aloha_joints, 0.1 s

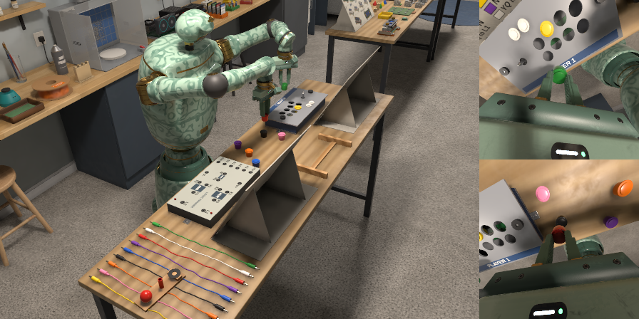R joints 118 -1 -97 89 -106 100 -116, 446 80 123, -1 0 -100, -12 -99 0, 23. L joints 126 72 -96 126 145 -121 51, 413 314 165, -1 -1 -100, -71 -71 1, 23. Torso joints 208. Base. Camera 1335 -1374 1035, -48 67 -56, 83 55 -5
[2.195, 1.256, -1.678, 2.197, 2.538, -2.106, 0.887, 0.21, 2.068, -0.019, -1.693, 1.556, -1.851, 1.748, -2.021, 0.21, 0.208, 0.000, 0.000, 0.000]

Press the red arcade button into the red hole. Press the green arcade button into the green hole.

[2.195, 1.256, -1.678, 2.198, 2.538, -2.105, 0.887, 0.00, 2.065, -0.041, -1.695, 1.540, -1.854, 1.737, -2.047, 0.00, 0.208, 0.000, 0.000, 0.000]
